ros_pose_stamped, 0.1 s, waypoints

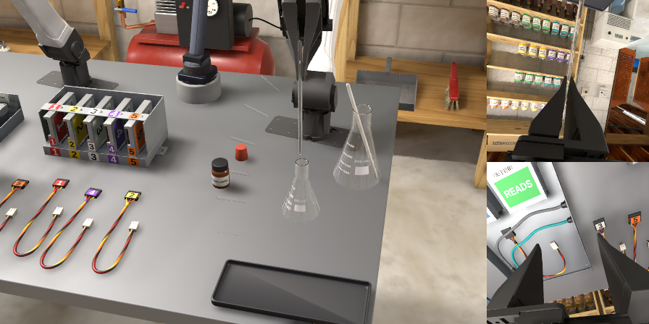R 400 -293 119, -4 3 -100, 0 100 3, 75. L 303 354 265, 82 24 -52, -27 96 2, 5. Camera 1101 639 701, -73 -36 -58, -41 91 -3
right_pose: {position: {x: 0.3998, y: -0.2926, z: 0.1186}, orientation: {x: 0.002, y: -1.000, z: -0.013, w: 0.018}}
right_gripper: {position: 0.0750}
left_pose: {position: {x: 0.3028, y: 0.3536, z: 0.2646}, orientation: {x: -0.112, y: 0.863, z: 0.074, w: 0.487}}
left_gripper: {position: 0.0048}

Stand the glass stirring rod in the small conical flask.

right_pose: {position: {x: 0.3999, y: -0.2925, z: 0.1186}, orientation: {x: 0.003, y: -1.000, z: -0.013, w: 0.018}}
left_pose: {position: {x: 0.3034, y: 0.3542, z: 0.2588}, orientation: {x: -0.112, y: 0.865, z: 0.074, w: 0.483}}
left_gripper: {position: 0.0000}
